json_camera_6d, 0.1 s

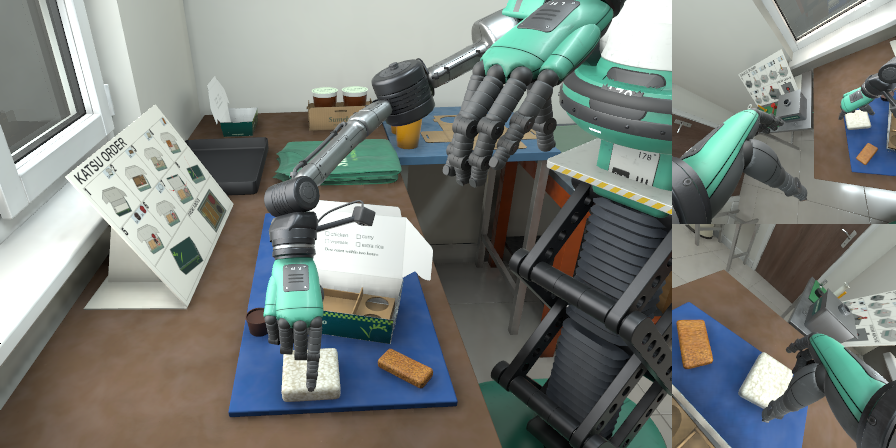R -36 182 710, 2 88 47, 7 46 -88, 67, tips 15 -9 124, 15 103 125, 6 43 74, -10 41 66, -21 39 59. L 158 -68 471, 3 88 48, 86 -27 44, 96, tips 15 12 123, 21 -106 124, 4 -106 125, -13 -107 122, -28 -104 102. Base. Camera 568, -3 -88 -48
{"right": {"position": [-0.036, 0.182, 0.710], "rotation": [0.998, -0.052, 0.047, 0.066, 0.464, -0.883], "gripper": 0.067, "thumb": [0.015, -0.009, 0.124], "index": [0.015, 0.103, 0.125], "middle": [0.006, 0.043, 0.074], "ring": [-0.010, 0.041, 0.066], "little": [-0.021, 0.039, 0.059]}, "left": {"position": [0.158, -0.068, 0.471], "rotation": [-0.512, -0.401, 0.760, 0.859, -0.266, 0.438], "gripper": 0.096, "thumb": [0.015, 0.012, 0.123], "index": [0.021, -0.106, 0.124], "middle": [0.004, -0.106, 0.125], "ring": [-0.013, -0.107, 0.122], "little": [-0.028, -0.104, 0.102]}, "base": [0.000, 0.000, 0.000]}

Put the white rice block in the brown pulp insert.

{"right": {"position": [-0.039, 0.198, 0.720], "rotation": [0.998, -0.049, 0.039, 0.058, 0.482, -0.874], "gripper": 0.067, "thumb": [0.015, -0.009, 0.124], "index": [0.015, 0.103, 0.125], "middle": [0.006, 0.043, 0.074], "ring": [-0.010, 0.041, 0.066], "little": [-0.021, 0.039, 0.059]}, "left": {"position": [0.158, -0.068, 0.471], "rotation": [-0.512, -0.401, 0.760, 0.859, -0.266, 0.438], "gripper": 0.096, "thumb": [0.015, 0.012, 0.123], "index": [0.021, -0.106, 0.124], "middle": [0.004, -0.106, 0.125], "ring": [-0.013, -0.107, 0.122], "little": [-0.028, -0.104, 0.102]}, "base": [0.000, 0.000, 0.000]}
